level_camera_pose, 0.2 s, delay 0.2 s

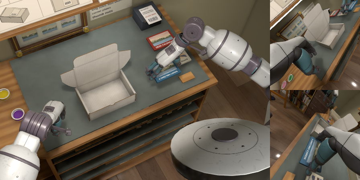R 172 1314 907, -3 100 9, -89 1 -46, 119, tips 21 -18 150, 30 128 154, 5 125 154. L -259 1249 600, 0 100 0, -4 0 -100, 50, tips 21 -23 153, 30 -93 154, 6 -93 155. Base. Camera 2261, 3 85 52, 100 -3 0
R543828477497600509411501454119t500500500i500500500m500500500 L435812400500600500496500400050t500500500i500500500m500500500 B500500500

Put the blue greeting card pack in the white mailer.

R520828468496599509411501454109t500520506i499492502m500495500 L436812400500600500496500400050m500501500
